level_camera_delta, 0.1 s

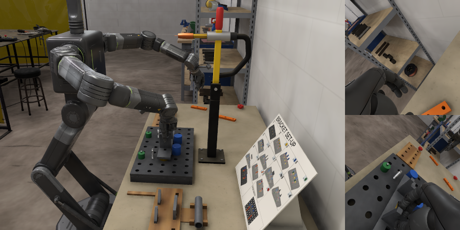R -33 597 1160, 0 100 0, 2 0 100, 5, tips 14 35 125, 24 56 125, 6 55 126, -10 43 56, -22 42 51. L 175 567 1807, 0 100 2, -44 2 -90, 36, tips 15 -21 124, 24 -72 126, 6 -72 125, -10 -40 66, -21 -39 60. Base. Camera 670, 0 39 92, 100 0 0

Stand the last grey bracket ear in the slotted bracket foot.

R499502500500500500499t500499500i500501500m499501500r500500500l501499501 L500500500500500500499t500500501i500500500m500500500r500500500l500500500
